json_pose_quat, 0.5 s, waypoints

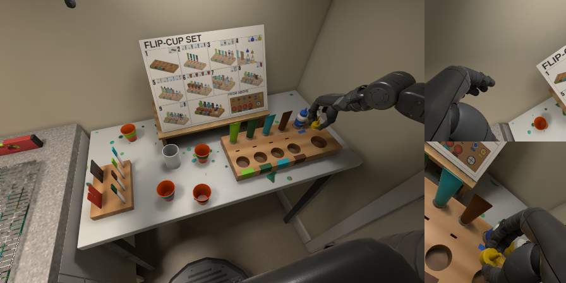R 408 -497 153, -1 1 -100, 100 4 -1, 18, tips 15 29 124, 24 63 125, 6 62 125, -10 43 56, -22 42 51. L 581 91 513, 0 0 -100, -100 0 0, 96, tips 15 12 123, 21 -106 124, 4 -106 125, -13 -107 122, -28 -104 102. Base. Head -17 50. Camera 69 -25 617, 61 -19 -77, -29 -96 0
{"right": {"position": [0.408, -0.497, 0.153], "rotation": [0.007, -0.694, -0.720, -0.001], "gripper": 0.018, "thumb": [0.015, 0.029, 0.124], "index": [0.024, 0.063, 0.125], "middle": [0.006, 0.062, 0.125], "ring": [-0.010, 0.043, 0.056], "little": [-0.022, 0.042, 0.051]}, "left": {"position": [0.581, 0.091, 0.513], "rotation": [0.000, -0.707, 0.707, 0.000], "gripper": 0.096, "thumb": [0.015, 0.012, 0.123], "index": [0.021, -0.106, 0.124], "middle": [0.004, -0.106, 0.125], "ring": [-0.013, -0.107, 0.122], "little": [-0.028, -0.104, 0.102]}, "base": [0.000, 0.000, 0.000], "head": [-0.298, 0.872]}

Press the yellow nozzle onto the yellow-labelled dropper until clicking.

{"right": {"position": [0.493, -0.582, 0.154], "rotation": [0.001, -0.695, -0.719, 0.001], "gripper": 0.003, "thumb": [0.017, 0.056, 0.114], "index": [0.022, 0.051, 0.121], "middle": [0.005, 0.048, 0.119], "little": [-0.021, 0.042, 0.051]}, "left": {"position": [0.583, 0.091, 0.513]}, "head": [-0.297, 0.870]}
